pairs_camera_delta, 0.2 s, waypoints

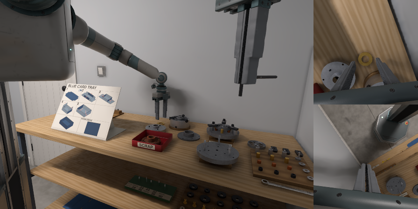R 155 -48 315, -1 98 21, -42 -20 89, 4. L 29 81 1203, -1 98 22, 67 -15 73, 63. Base. Camera 390, 1 -98 -21

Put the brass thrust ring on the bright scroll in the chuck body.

R: position x=+0 y=+0 z=+0 grip=-4 | L: position x=-2 y=+19 z=+4 rotation rx=+0.0 ry=+0.6 rz=+0.2
